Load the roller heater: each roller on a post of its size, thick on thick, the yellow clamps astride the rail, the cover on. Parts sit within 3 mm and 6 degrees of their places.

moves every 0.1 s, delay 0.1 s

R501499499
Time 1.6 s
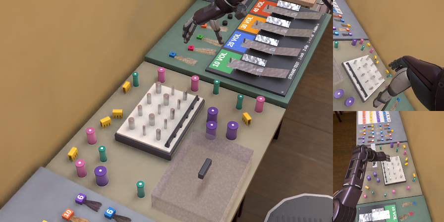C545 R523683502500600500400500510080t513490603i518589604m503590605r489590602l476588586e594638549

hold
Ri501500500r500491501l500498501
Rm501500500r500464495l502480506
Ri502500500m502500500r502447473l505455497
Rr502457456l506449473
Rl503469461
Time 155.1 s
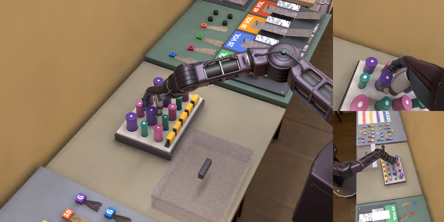C545 R485741488481597485437499577029t513518604i520560605m505560605r491535547l482535543e576688482

R500500499
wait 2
R500500499t500507499i499497500m500496499
Rt501500500i500499500m500499500
Rt500498500i500502500m500502500
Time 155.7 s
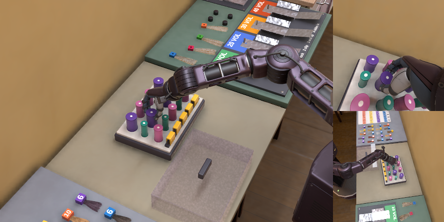C545 R485742488481597486437499577029t513518605i520561605m505560605r491535547l482535543e576689482

R500497499t500496500i500504500m500504500
R500491499i500504500m500504500e500491498
R500484498t500497500i500502500m500504500r500500501l500500501e500489498
R503479494500499500500i500501500m500502500r500500503l500498502e504487500
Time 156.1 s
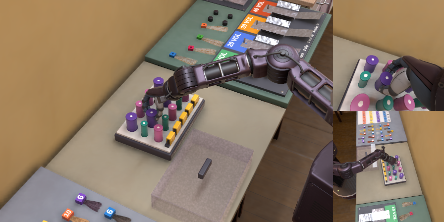C545 R485741488481597486437499577038t513514605i520565605m505564605r491535547l482535543e576686481

R507479489500498500500t500506500i500495500m500495500r500498508l501497507e508488503
R516483478500495500500l501498506e514484506
R524489467500493500500i500495500m500495500
R531493457499491500500t500503499i500499500
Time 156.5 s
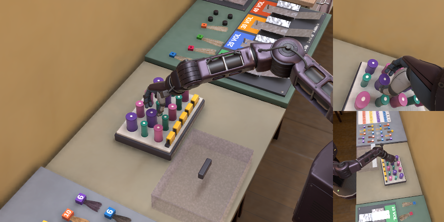C545 R488734485481597485435499576031t513517605i520561605m505561606r491534554l482533549e579683482

R534496453499489500500t500507499i500497500m500496499r500500499l500500499
R534499452499489500500t500502500i500499500m500498500r501500500l501500500e520491508
R534500452499489500500t500506499i499496499m500496499r500501499l500500499e517490505
R534501452499489499500t499498500i499500500m501501500r500500501l500500501
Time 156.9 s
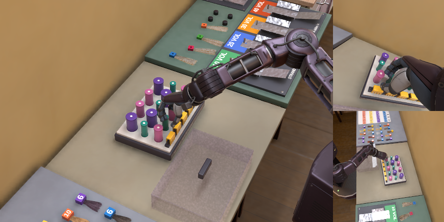C545 R501733466483597482424499565022t513523604i520558605m505557605r492533555l482533549e589677486

R535501452499489499500i500501500
R534502451499489499500r500500501
R533503453499489500500e503497500
R529504458500491500500e500496499
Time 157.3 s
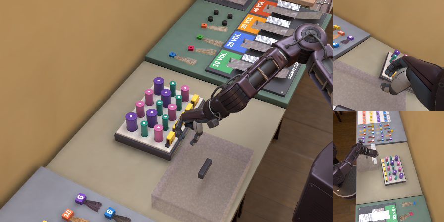C545 R513733451486597479417500556024t513522604i520558605m506558605r492534556l482533550e592676487

R524505465499492500500e498498498
R516506476
R509506486499497499500
R504505493500498499500
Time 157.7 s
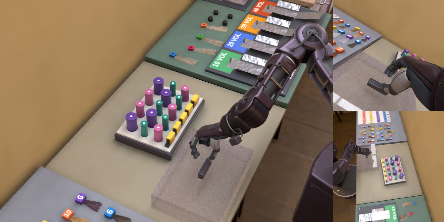C545 R523735437488597477412500547025t512521604i520559605m506558605r492534556l482533550e591675487

hold
hold
hold
R500505499
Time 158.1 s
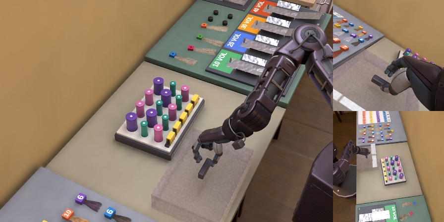C545 R524736436489597477411500545025t512521604i520559605m506558605r492534556l482533550e591676487

R500510499
R500516498
R499517499t500504500i500496500m500495500
R500513499
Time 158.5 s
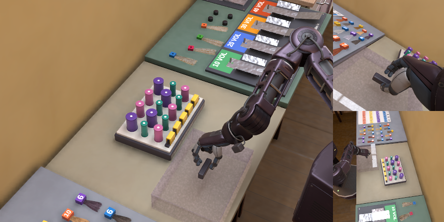C545 R524740436489597477411500545024t512521604i520558605m506558605r492534556l482533550e590678487

R500506499t500504500i500496500m500495500
R500502499t500503500i500496500m500495500
Rt500503500i500496500m500495500
Rt500503500i500496500m499500500
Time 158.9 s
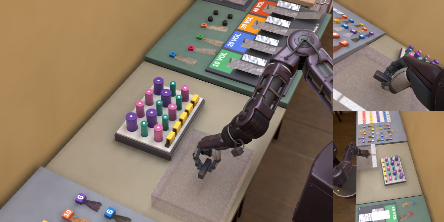C545 R524743436489597477411500545015t513525604i520553605m506552605r492534556l482533550e589681488

Rt500499500i500499500m499499499
Rt501506498i500498499m499496498r500500499l500500499
Rt501512496i499495498m500492497r500500497l501500498
Rt501516495i499493498m500491497
Ri499493498l501500498
Rr500500498l501500498
R500499499r500500498
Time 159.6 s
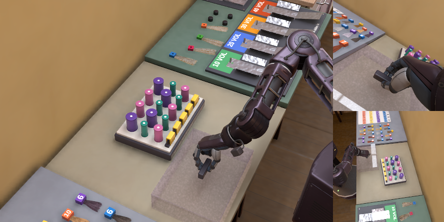C545 R524743436489597477411500545012t513527604i520551605m506551605r492534553l483533548e589681488

R500497499r500500498l500500498
R500492499
R499485500r500500498l500500498
R498475501e507480497
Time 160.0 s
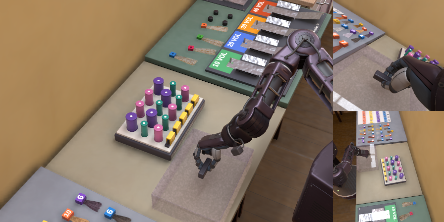C545 R524742436489597477411501545012t513527604i520551605m506551606r492534551l482533546e589681488

R497467504e511475497
R495459511m499491496r500501498l500501499e517473497
R491454519e521475498
R485455530e522481500
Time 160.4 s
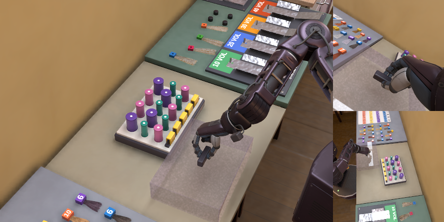C545 R522730439489597477411501545012t512527604i520551605m505551606r492534549l482533544e593673487

R480461539e518488501
R477471547
R475479552
R473487554500499501500
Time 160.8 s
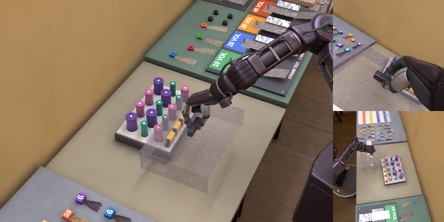C545 R515716455489597477411501545012t512527604i520551605m505551606r492534548l482534544e600668487

R473492555
R473496555e489514502
R474497554e483512499
R475499551501499500500
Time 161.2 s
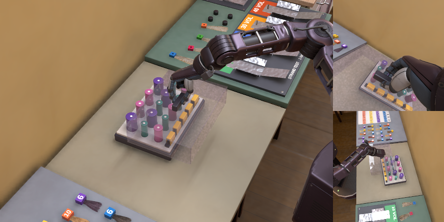C545 R504714476489596476410501544012t512527604i520551605m505551606r492534548l482534544e598673489

R476499547
R480501540
R484502532
R489503521
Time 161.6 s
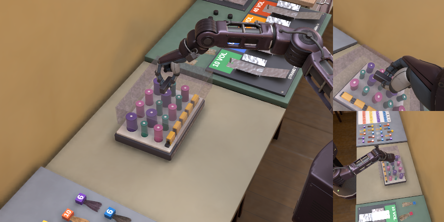C545 R496714494489596476410501543012t512527604i520551605m505551606r492534548l482534544e589679487

R493504512
hold
hold
hold
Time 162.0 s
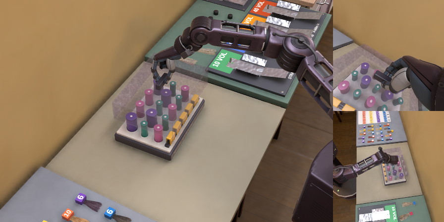C545 R493716499489597476410501544012t512527604i520551605m505551606r492534548l482534544e585682486

hold
hold
hold
hold
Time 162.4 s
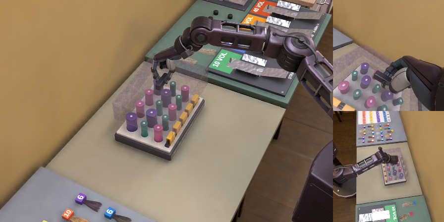C545 R493716499489597477410500544012t512527604i520551605m505551606r492534548l482534544e585682486

hold
R502505498502500503500
R503514497503501505500
R505524497503501505500e516507509
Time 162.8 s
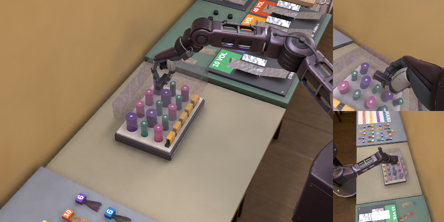C545 R494718498487597478410498544012t512527604i520551605m505551606r492534548l482534544e586682486

R504527496502500504500
R502527497
R501523498
R500516498
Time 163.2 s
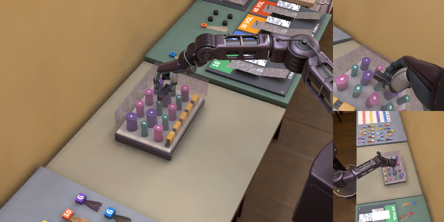C545 R495728498483596480410493544012t512527604i520551605m505551606r492534548l482534544e590686489

R500509498
R499502499
R498499500i498493497r500501499l500501499
R497499500
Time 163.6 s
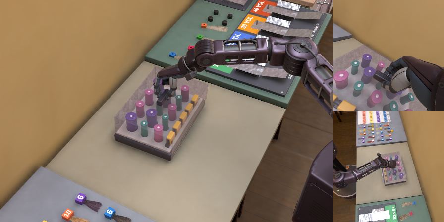C545 R494732498483596480410493544012t512527604i520551605m505551606r492535548l482534543e590689490

R497499500
R496500501500500499500
R496501501499500497500
R497502500498500496500
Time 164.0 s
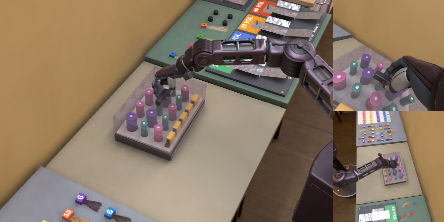C545 R493733499484597480410494544012t512527604i519551605m505551606r492535547l482535543e588690489

R498502499498500496500
hold
hold
hold
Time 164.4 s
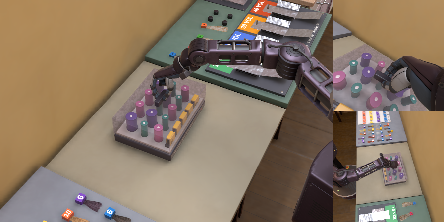C545 R492734499488597478410499544012t512527604i519551605m505551606r492535547l482535543e585691488

R501500498t501511497i500495499m500494497r500501500
Rt500504499i500498499m500498499
R500499498t500499500i500501500m500501500r500499500
R500495498t500497500i499503500m500503500r500499500
R500487498t500495500i500505500m500505500
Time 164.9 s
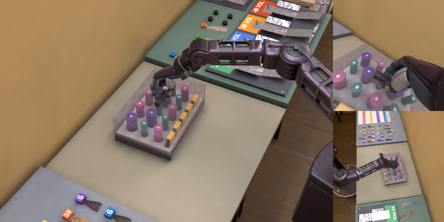C545 R492734499488597478410499544015t512525604i519553605m505552606r492535547l482535543e585691488

R502478499t500499500i500502500m500503500r500500502l500500501
R508467503t500492500i501509500m500509500r500500503l500500502
R516461508t501486500i501514500m500515499r500499502l500499502
R525462514r500499505l501498505e521481506
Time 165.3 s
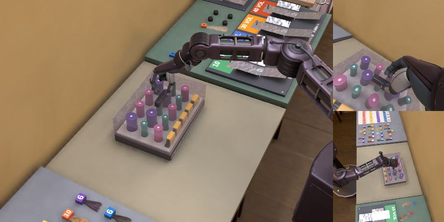C545 R494725500488597478410499544028t512519604i519560605m505560606r492535549l482535544e588686488

R530470517i500508500m500508500l500499503e524486508
R522482513l500500503e519490505
R510493505r500500502l500500501e509496502
Rr499500502l501500502e501499500
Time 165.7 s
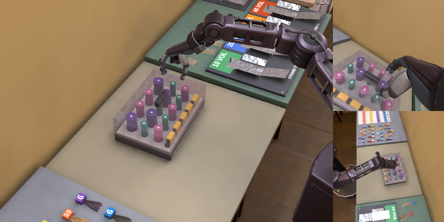C545 R503715505487597478410498544049t513509604i520570605m505571605r492534553l482533548e594682490

hold
Rr500500501l500500501
hold
hold
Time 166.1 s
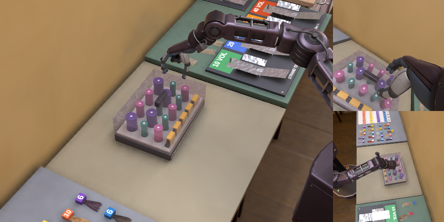C545 R503715505488597478410499544050t513508604i520570605m505571605r491534555l482533550e595682490

hold
hold
hold
hold
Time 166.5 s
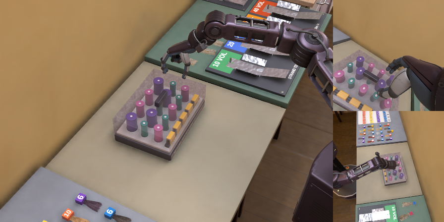C545 R503715505488597478410499544050t513508604i520570605m505571605r492534556l482533550e595682490

hold
hold
hold
hold
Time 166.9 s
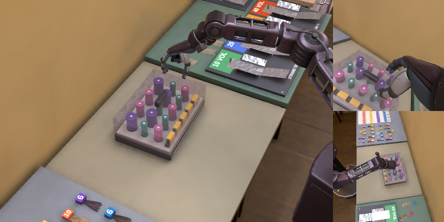C545 R503715505488597478410499544050t513508604i520570605m505571605r492534556l482533550e595682490

done
